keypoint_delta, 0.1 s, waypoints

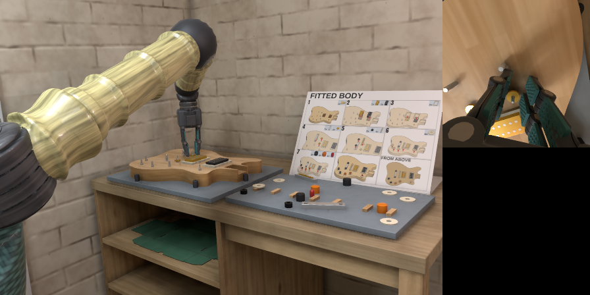R -123 295 1468, 0 100 0, 98 0 21, 24. Camera 1257, -1 20 98, 100 6 0

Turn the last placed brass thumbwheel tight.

R494500495506499478495499522
